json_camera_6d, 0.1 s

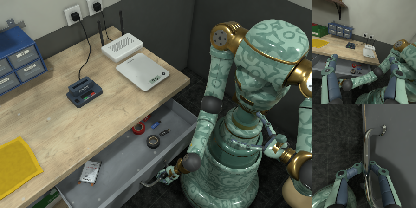R 13 300 1022, -67 52 53, -60 -80 1, 0, tips 0 0 92, 0 0 95. L 225 60 636, -66 -53 53, 72 -64 26, 83, tips 0 50 96, 0 -49 97. Camera 1021, 0 -64 -77
{"right": {"position": [0.013, 0.300, 1.022], "rotation": [-0.426, 0.308, -0.851, -0.603, -0.798, 0.014], "gripper": 0.000, "thumb": [0.000, 0.000, 0.092], "index": [0.000, 0.000, 0.095]}, "left": {"position": [0.225, 0.060, 0.636], "rotation": [-0.198, -0.552, -0.810, 0.721, -0.642, 0.261], "gripper": 0.083, "thumb": [0.000, 0.050, 0.096], "index": [0.000, -0.049, 0.097]}}

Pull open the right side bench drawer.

{"right": {"position": [0.048, 0.327, 0.996], "rotation": [-0.456, 0.264, -0.850, -0.639, -0.762, 0.106], "gripper": 0.000, "thumb": [0.000, 0.025, 0.066], "index": [0.000, -0.033, 0.044]}, "left": {"position": [0.226, 0.060, 0.636], "rotation": [-0.198, -0.553, -0.810, 0.721, -0.641, 0.262], "gripper": 0.083, "thumb": [0.000, 0.050, 0.096], "index": [0.000, -0.049, 0.097]}}
